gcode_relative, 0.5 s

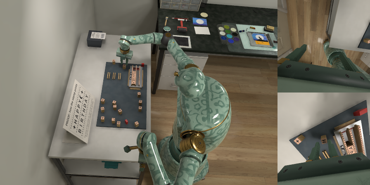R 553 -443 890, 1 1 -100, -99 15 -1, 27. L 348 307 1011, 0 -1 -100, 0 -100 1, 110. Base. Camera 398 752 2165, 1 -59 -80, -99 -11 7

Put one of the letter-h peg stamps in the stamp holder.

T1 G91 G1 X-0.1 Y-0.4 Z-14.9 A0.0 B0.0 C0.8 S26.8
